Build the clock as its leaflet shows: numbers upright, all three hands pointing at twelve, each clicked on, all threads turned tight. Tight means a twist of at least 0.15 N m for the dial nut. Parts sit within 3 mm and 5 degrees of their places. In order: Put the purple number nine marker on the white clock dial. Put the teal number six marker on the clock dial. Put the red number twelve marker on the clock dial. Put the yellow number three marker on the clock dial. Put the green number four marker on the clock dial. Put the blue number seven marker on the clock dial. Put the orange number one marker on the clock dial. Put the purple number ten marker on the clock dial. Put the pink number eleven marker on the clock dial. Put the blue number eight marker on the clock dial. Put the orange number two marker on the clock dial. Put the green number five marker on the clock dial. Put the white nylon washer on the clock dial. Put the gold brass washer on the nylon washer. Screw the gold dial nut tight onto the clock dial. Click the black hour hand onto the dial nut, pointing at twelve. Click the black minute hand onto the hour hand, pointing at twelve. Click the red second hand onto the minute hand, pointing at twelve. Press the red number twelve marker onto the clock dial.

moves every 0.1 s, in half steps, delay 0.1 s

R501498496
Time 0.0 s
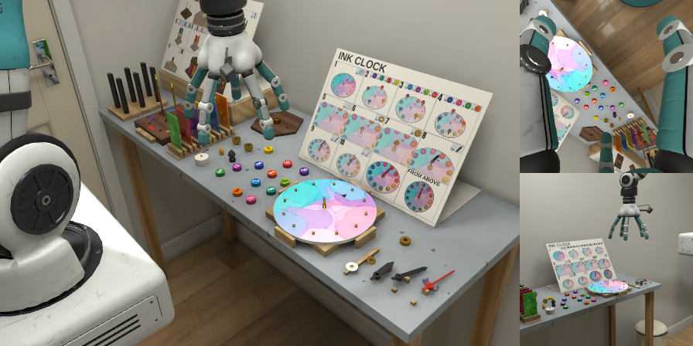C534 R483600445500600500438500578158t500410647i585472647m553573647r447573647l415472647e444481369

B503504500
B511513500
B522524500
B531533500
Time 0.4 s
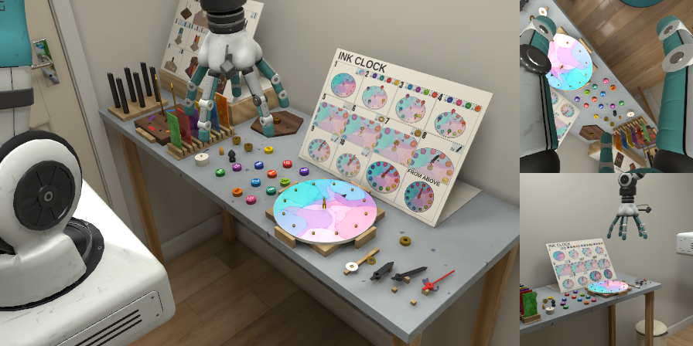C534 R483599450500600501438500578158t500410647i585472647m553573647r447573647l415472647e444481376

B536539499
B536540499
B532536500
B524527500
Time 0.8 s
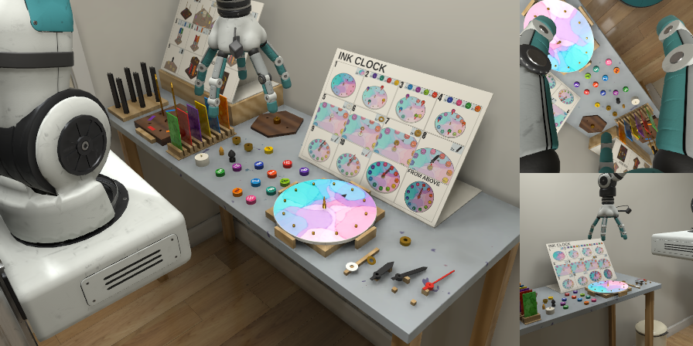C534 R485600475500600500438500578158t500410647i585472647m553573647r447573647l415472647e446481399

B514515500
hold
R500496492
hold
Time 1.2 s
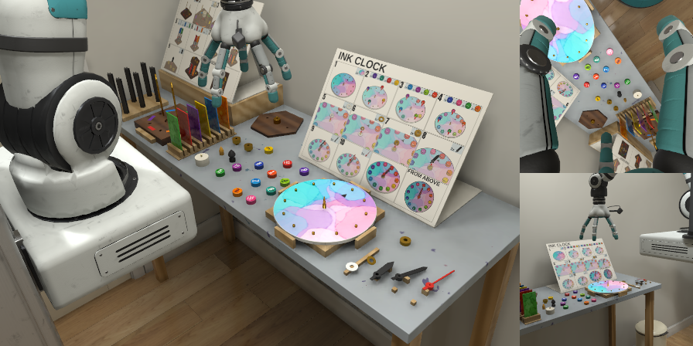C534 R485600478500600500438500579158t500410647i585472647m553573647r447573647l415472647e446481403

R499500504
hold
hold
hold
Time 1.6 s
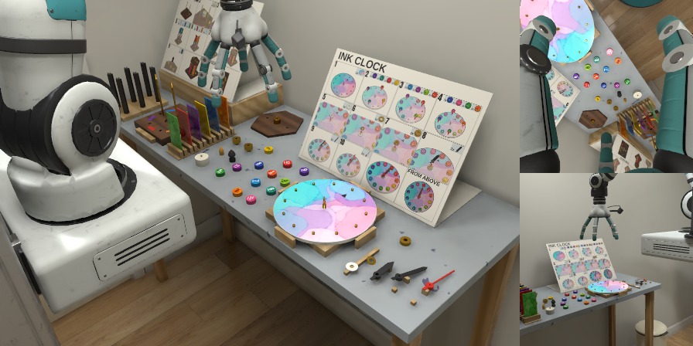C534 R485600479500600500438500578158t500410647i585472647m553573647r447573647l415472647e446481404

hold
R512498512t500503500i497501500m498498500r502498500l503501500
R525498531t500506500i494502500m496495500r504495500l506502500
R541500551500502500500t500510500i491503500m494492500r506492500l509503500
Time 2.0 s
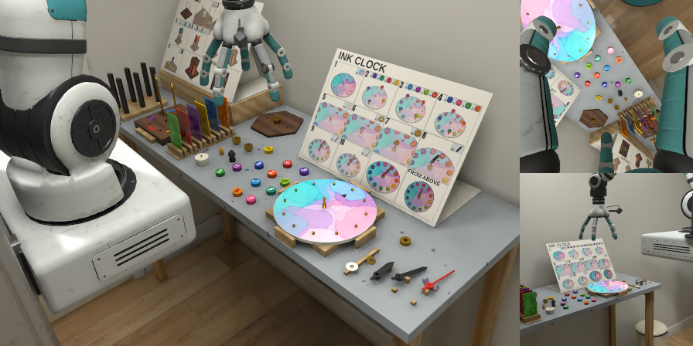C534 R488600483500600500438500578158t500413647i582473647m551570647r449570647l418473647e448483407

R555500565500506500500t500511500i490503500m494491500r506491500l510503500
R565498577500508500500t500509500i490503500m494491500r506491500l510503500
R568500584500508500500t500507500i490503500m494491500r506491500l510503500
R570508584502508498500t500505500i490504500m494491500r506491500l510503500
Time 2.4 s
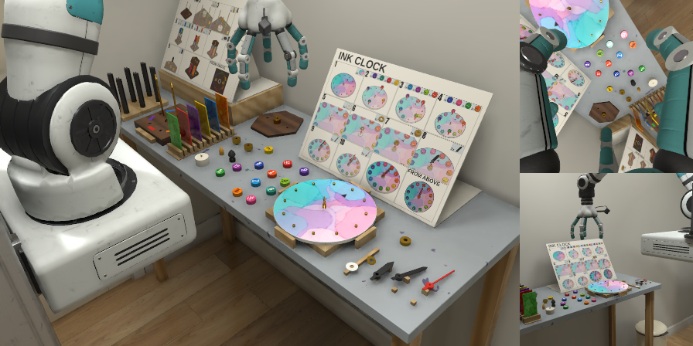C534 R501600499499600499442500582133t500425647i571477647m543560647r457560647l430477647e457490421

R566520580502510498500t500505500i490504500m494491500r506491500l510504500
R555546565502510498500t500506500i490504500m493491500r507491500l510504500
R539576550502510498500t500507500i489503500m493491500r507491500l510504500
R521598526502508498500t500508500i489503500m493491500r507491500l511503500
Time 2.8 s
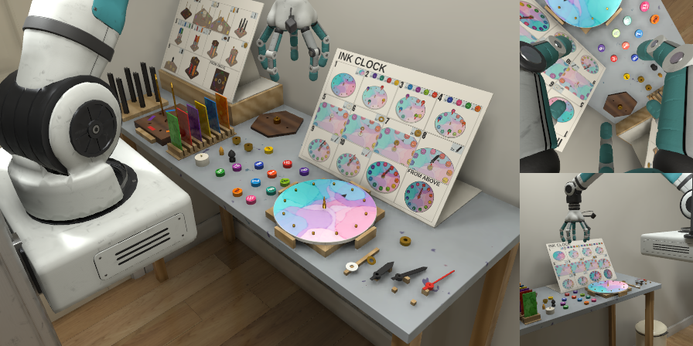C534 R513611515500600499448500586111t500432647i559481647m536549647r464549647l441481647e467504436

R509608508502508498500t500509500i489503500m493491500r507491500l511503500
R500610498502510498500t500509500i489504500m493491500r507491500l511503500
R499612496502510500500t500509500i489504500m493490500r507490500l511504500
R499612496502508500500t500508500i488504500m493490500r507490500l511504500
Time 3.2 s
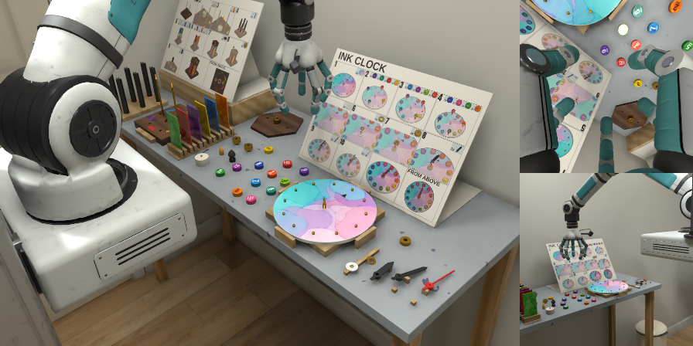C534 R514635516500600500454500589086t500443647i546485647m528539647r472539647l453485647e472515444

R498610498502510498500t500509500i488504500m493490500r507490500l512504500
R498600498500510498500t500510500i488504500m493490500r507490500l512504500
R499590496500508498500t500511500i488504500m493490500r507490500l512504500
R499572496502508500500t500512499i494502499m496495499r504495499l511503499
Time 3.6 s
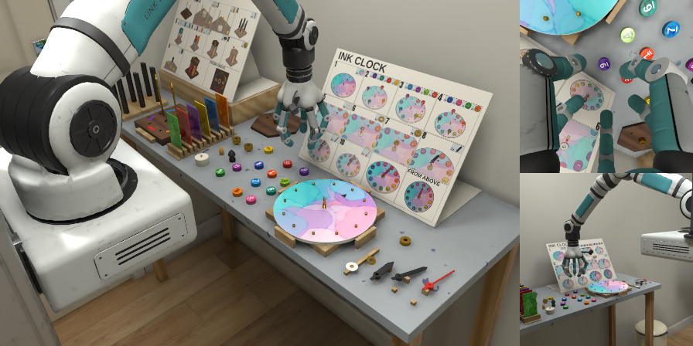C534 R515657516500600499460501592060t500454647i533490647m520528647r480528647l467489647e475527450

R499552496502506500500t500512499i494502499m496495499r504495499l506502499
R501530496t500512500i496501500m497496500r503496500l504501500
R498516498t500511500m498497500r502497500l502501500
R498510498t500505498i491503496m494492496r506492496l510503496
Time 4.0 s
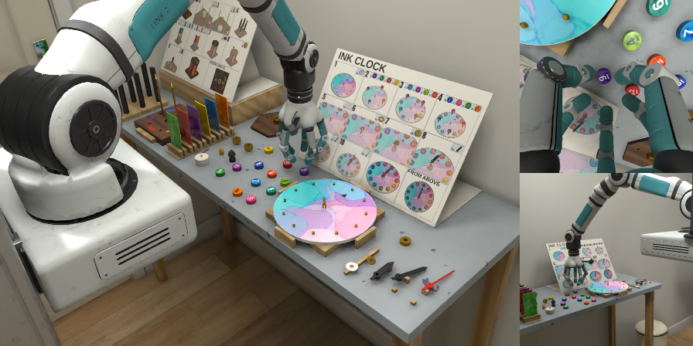C534 R514666516500600500463500593042t500469647i527491647m516523647r484523647l473491647e477533452

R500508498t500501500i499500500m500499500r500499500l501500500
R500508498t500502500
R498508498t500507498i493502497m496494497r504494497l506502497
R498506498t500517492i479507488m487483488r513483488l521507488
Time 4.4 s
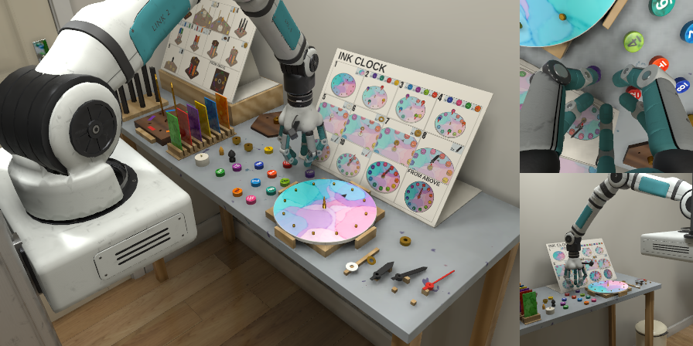C534 R514668516500600500463500593036t500473646i524492646m515520646r485520646l476492646e477534453

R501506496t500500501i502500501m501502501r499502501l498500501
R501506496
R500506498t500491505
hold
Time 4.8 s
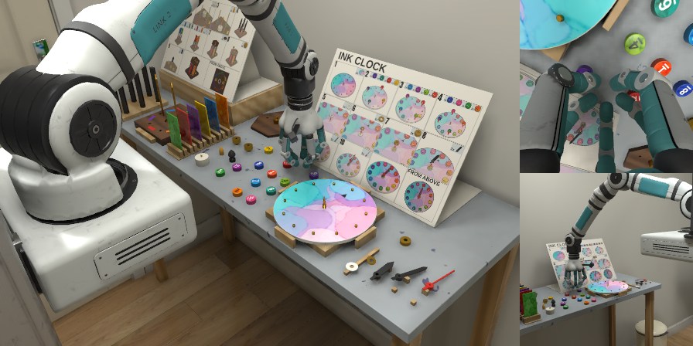C534 R515670516500600500463500593034t500474646i524493646m514520646r486520646l477493646e477536453

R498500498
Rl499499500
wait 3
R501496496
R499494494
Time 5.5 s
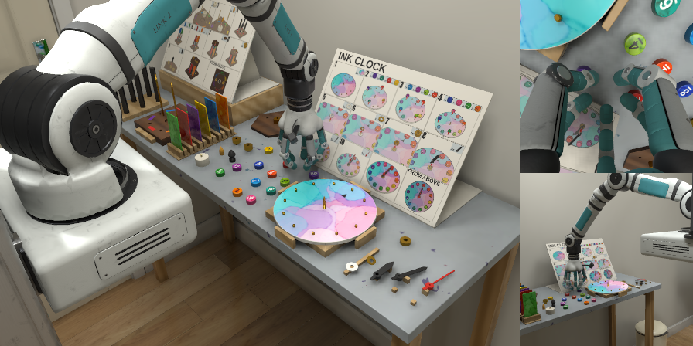C534 R514670516500600500463500593038t500473647i526492647m516522647r484522647l474492647e477536453

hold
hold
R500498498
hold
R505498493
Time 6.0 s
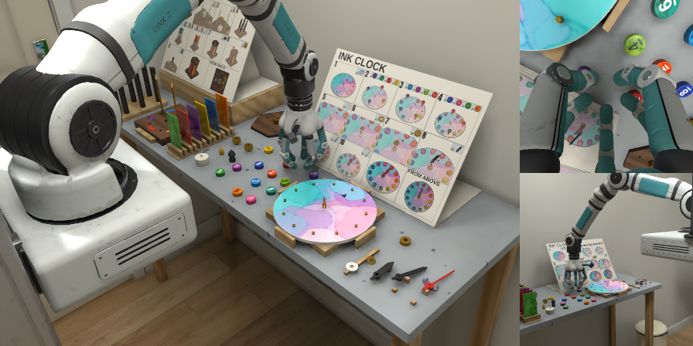C534 R514670516500600500463500593038t500473647i526492647m516522647r484522647l474491647e477535453

R515498485
R524498478500504500500
R527498477500508500500
R520498481500508500500
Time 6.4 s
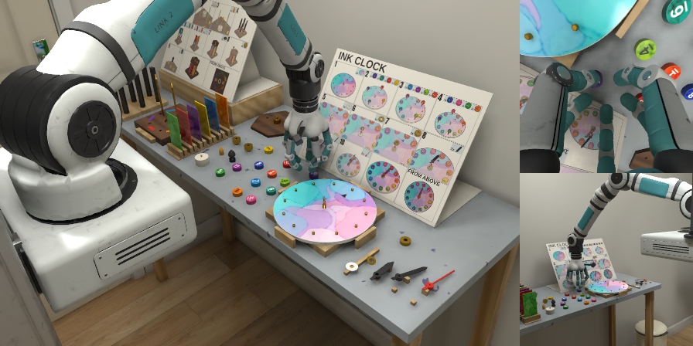C534 R519670512500600500465500594038t500473647i526492647m516522647r484522647l474491647e480535452

R510498490
hold
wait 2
R500500498
R500504498
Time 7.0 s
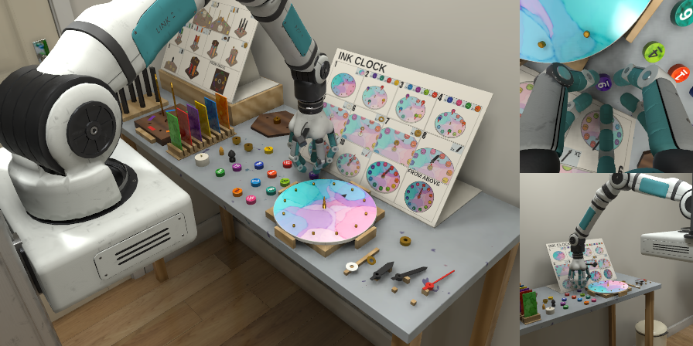C534 R520670511500600500467500594038t500473647i526492647m516522647r484522647l474491647e481535451

R500508498500502500500
R500510498
R500510498
R500510498
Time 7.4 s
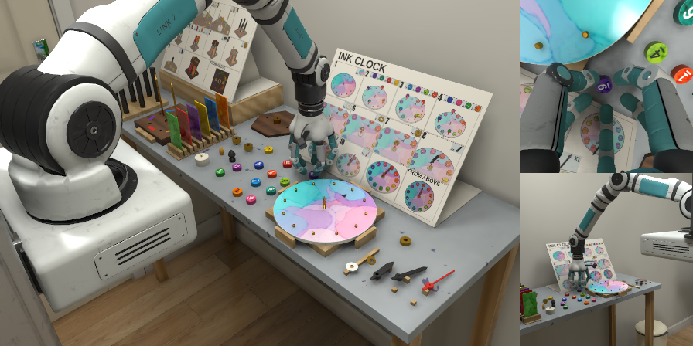C534 R520672512500600500468500595038t500473647i526492647m516522647r484522647l474491647e481537452

R500508498
R500508498
R500508498
R500510498
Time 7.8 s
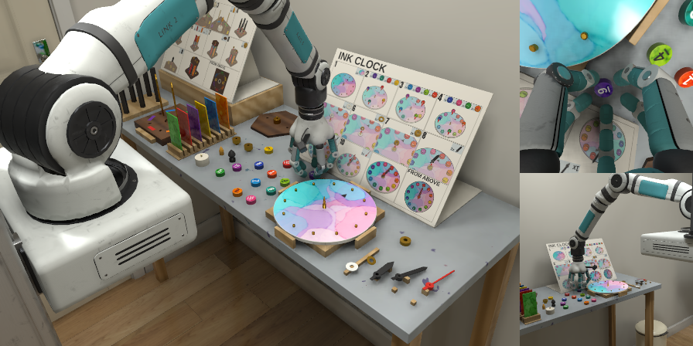C534 R521675512500600500468500595038t500473647i526492647m516522647r484522647l474491647e482539452

R498510498
R498510498
R500508498
R500508498
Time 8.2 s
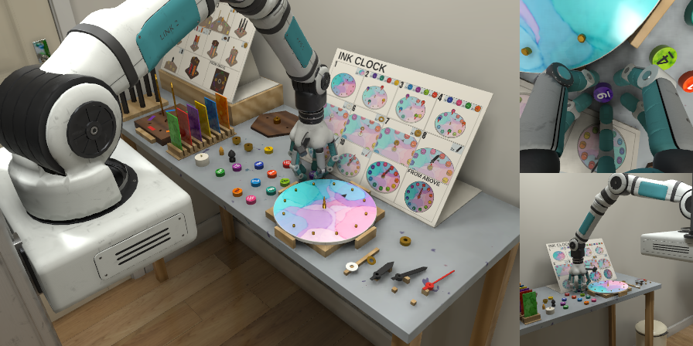C534 R521678512500600500468500595038t500473647i526492647m516522647r484522647l474491647e482541453

R500498498
hold
hold
R499498496
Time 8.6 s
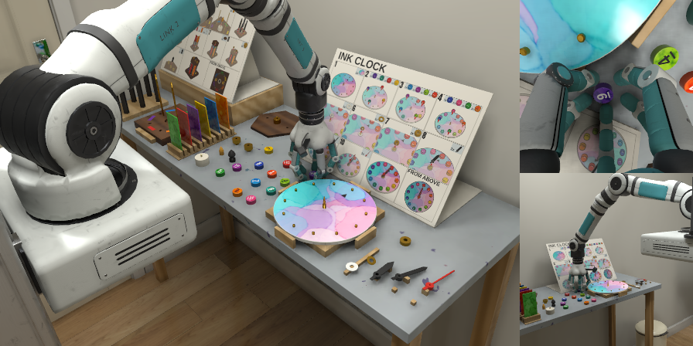C534 R521678512500600500468500595038t500473647i526492647m516522647r485521647l474491647e482541453

hold
Ri500499500
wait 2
Rt500502500i498501500m499498500r501498500l501501500
Rt500505500i495502500m497495500r503495500l505502500
Rt500508500i491503500m495493500r505493500l508503500
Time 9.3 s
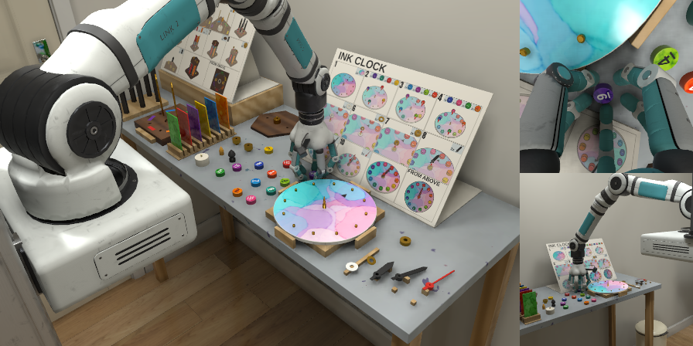C534 R521678512500600500468500595037t500474647i525492647m515521647r485521647l475492647e482541453

Rt500510500i489504500m493491500r507491500l510503500
Rt500506498i493502497m496494497r504494497l506502497
Rt500514492i481506488m488483488r512483488l519506488
Rt500522485i471509477m481474476r519474476l530510477
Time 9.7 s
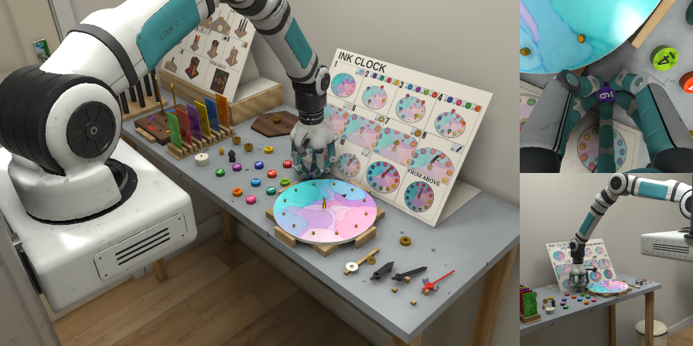C534 R521677512500600500468500595021t500481647i517494647m511515647r489515647l482494646e482541453

Rt500524483i468510474m480473474r520472474l532511475
Rt500523484i469510476m481473475r520473475l531510476
Rt500523485m481474476l530510477
Ri470509477
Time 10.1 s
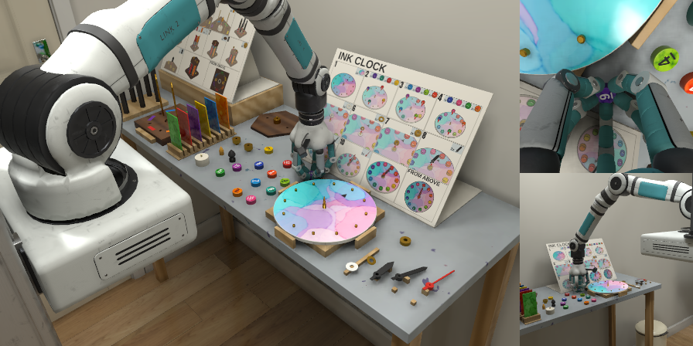C534 R521678512500600500468500595018t500483645i516495645m510514645r490514645l483495645e482541453

R500498498
hold
R500494498
R499478496
R494462487500496500500
R479458461500474500500
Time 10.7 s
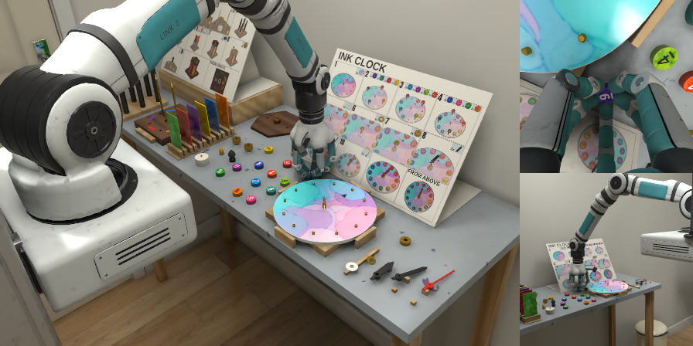C534 R521675511500600500468500595018t500483645i516495645m510514645r490514645l483495645e481537452

R466464434502450500500
R458476421502428500500
R458488421500416500500
R464496432498422500500
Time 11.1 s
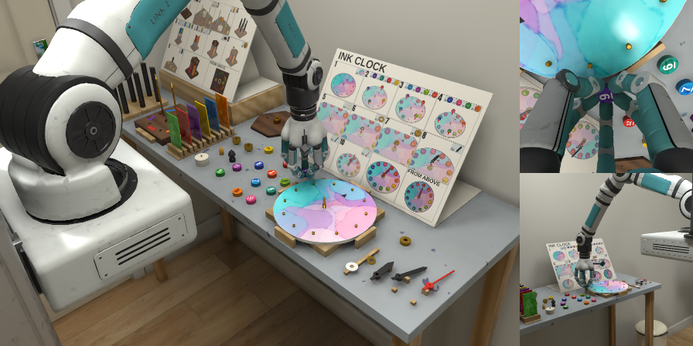C534 R513669498500600501432499573018t500483645i516495645m510514645r490514645l483495645e478523446

R475498448500438500500
R487498471500464500500
hold
R498498498
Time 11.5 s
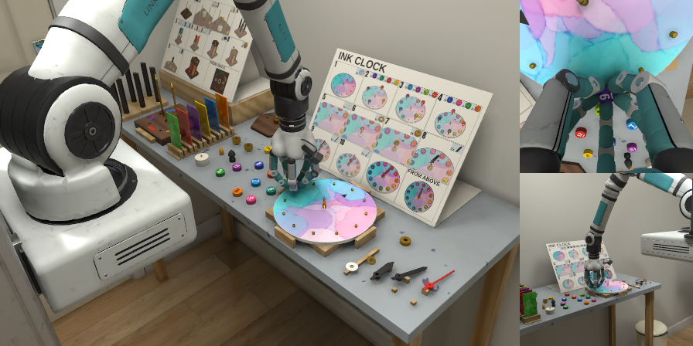C534 R509669489500600501410500543018t500483645i516495645m510514645r490514645l483495645e478520444

hold
hold
R503502496500500502500
R503506494
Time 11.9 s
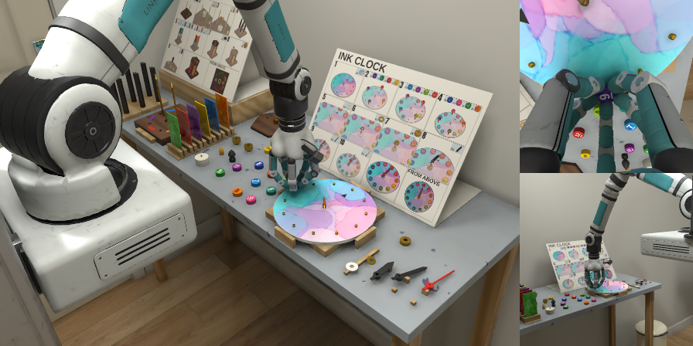C534 R509669489500600501410500543018t500483645i516495645m510514645r490514645l483495645e478520444

R503510494i470508478m481473476l530511477
R501510496
R498512498
R498514498
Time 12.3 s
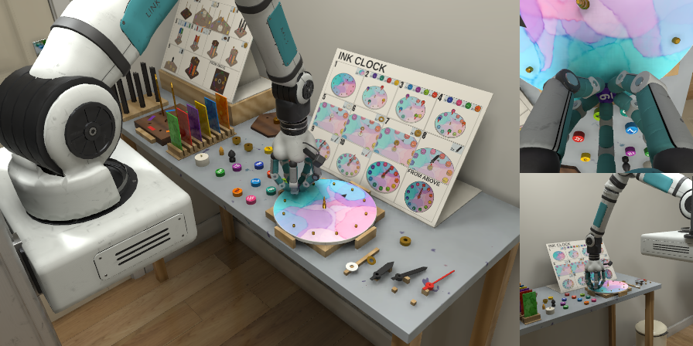C534 R509671489499600500410499543018t500483645i516495645m510514645r490514645l483495645e479522445

R498514498
R498520498
Ri469510476m480473475l531510476
hold
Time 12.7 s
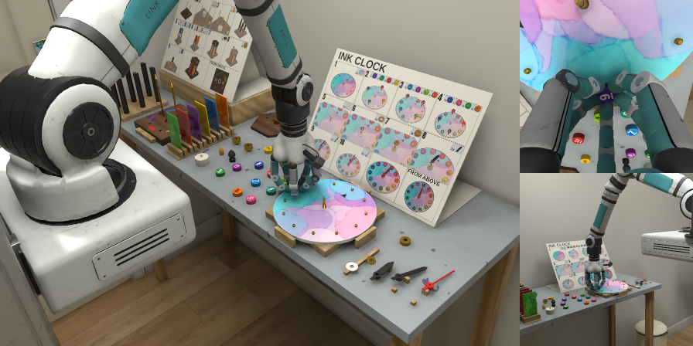C534 R509672489500600501410500543018t500483645i516495645m510514645r490514645l484495645e479522445

hold
R499506496t500512494i483505490m489485490r511485490l517505490
R499496496500500500500t500499500i499500500m500499500r500499500l501500500
R498494498i501500500m501500500r500501500l499500500
R498492498m500500499
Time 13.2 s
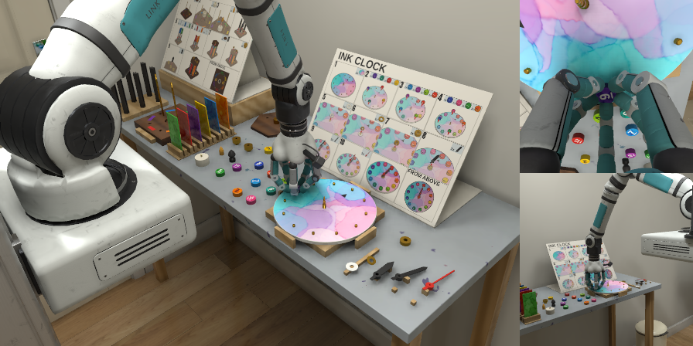C534 R509671489500600500410500543021t500481646i517495646m511514646r489515646l482494646e479522445

R496482497t500500499i500500499m500500499r500500499
R491472502500498500500t500500499i500500499m500500499r500500499l500500499
R471470513500488500500t500500499i500500499m500501499r499501499l499500499
R453478524500478500500t500498500i502499500m502503500r498503500l498499500
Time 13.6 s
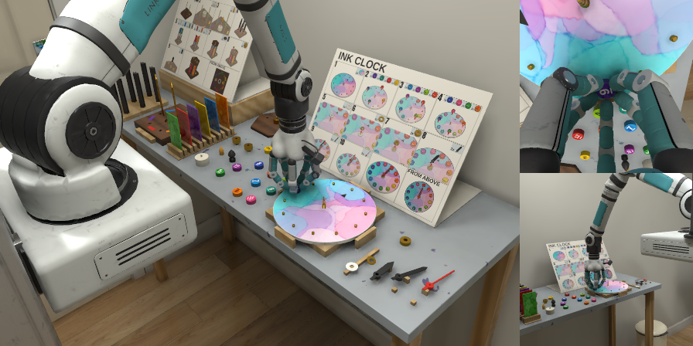C534 R508667490500600500409500541022t500481645i518494645m511515645r489515645l482494645e476518444

R443492530500468500500t500497501i503499501m502503501r498503501l497499501
R445504530500462500500i503499501m502503501
R459514521500464500500t500498501i503499501m501502501r499502501l498499501
R476520510502472500500i502499501r499501501l498499501
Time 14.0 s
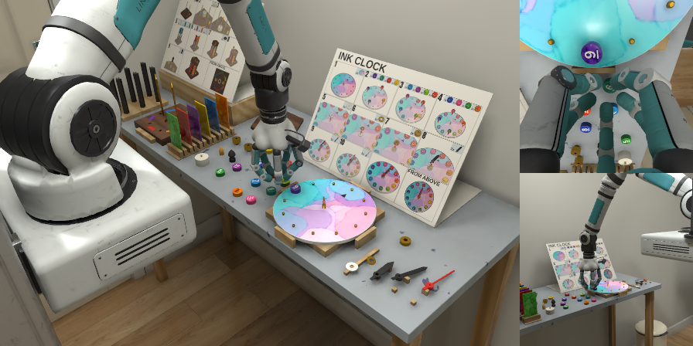C534 R496667496500600500402500518028t500478646i521494646m513518646r487518646l479493646e470519448

R489514502502484502500t500499501
hold
R500498498500500500500
hold
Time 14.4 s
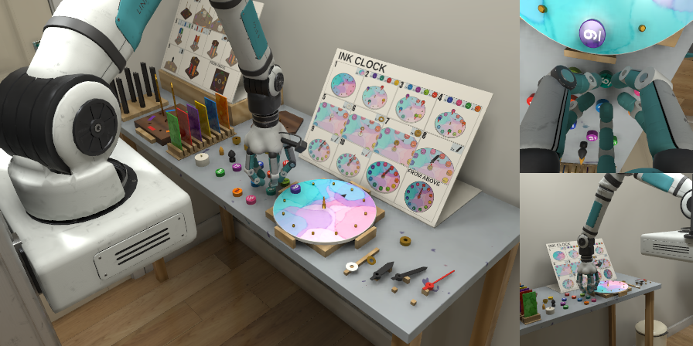C534 R494670497499600500400499508030t500477647i522493646m513518646r486519647l478493646e470520449

hold
R500512498
R502526498
R501530496
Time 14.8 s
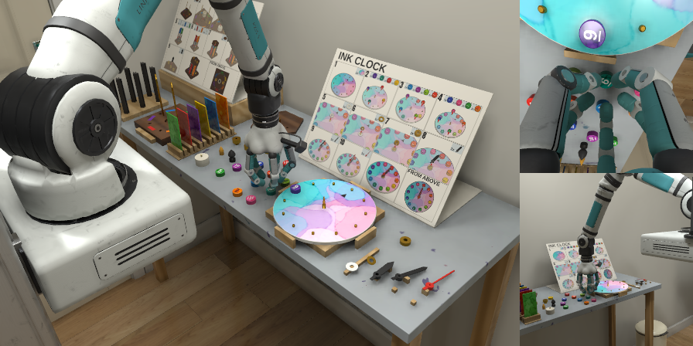C534 R494672497500600500400500508030t500477647i522493646m513518646r486519647l478493646e470523450

R501526496
R500518498
R500512498
hold
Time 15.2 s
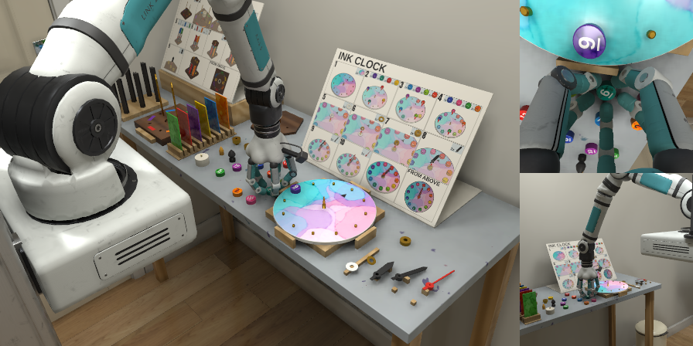C534 R494677497499600500400500508030t500477647i522493646m513518646r486519647l478493646e471526452

hold
Rt500502500i499500500m500499500r501498500l501500500
Rt500505500i495502500m498497500r503496500l504502500
Rt500505500i492503500m496494500r504495500l508503500
Rt500505500i495502500m495493500l509503500
